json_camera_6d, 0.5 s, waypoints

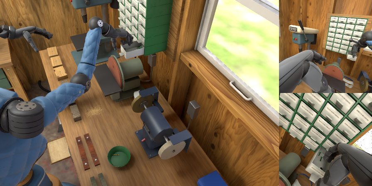R -93 -267 1290, 15 61 78, 89 -43 16, 62, tips 17 3 124, 27 81 125, 6 82 125, -13 40 67. L -508 -267 1225, 71 61 35, -40 76 -51, 96, tips 17 13 122, 29 -106 124, 6 -107 125, -18 -107 121. Camera 1239, 3 -68 -73
{"right": {"position": [-0.093, -0.267, 1.290], "rotation": [-0.436, -0.665, 0.606, 0.887, -0.433, 0.163], "gripper": 0.062, "thumb": [0.017, 0.003, 0.124], "index": [0.027, 0.081, 0.125], "middle": [0.006, 0.082, 0.125], "ring": [-0.013, 0.040, 0.067]}, "left": {"position": [-0.508, -0.267, 1.225], "rotation": [0.578, -0.217, -0.787, -0.403, 0.762, -0.506], "gripper": 0.096, "thumb": [0.017, 0.013, 0.122], "index": [0.029, -0.106, 0.124], "middle": [0.006, -0.107, 0.125], "ring": [-0.018, -0.107, 0.121]}}

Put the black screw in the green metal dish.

{"right": {"position": [-0.093, -0.259, 1.300], "rotation": [-0.436, -0.665, 0.607, 0.887, -0.432, 0.163], "gripper": 0.032, "thumb": [0.017, 0.022, 0.124], "index": [0.026, 0.068, 0.125], "middle": [0.006, 0.068, 0.125], "ring": [-0.013, 0.040, 0.067]}, "left": {"position": [-0.508, -0.267, 1.225], "rotation": [0.578, -0.216, -0.787, -0.403, 0.763, -0.505], "gripper": 0.096, "thumb": [0.017, 0.013, 0.122], "index": [0.029, -0.106, 0.124], "middle": [0.006, -0.107, 0.125], "ring": [-0.018, -0.107, 0.121]}}
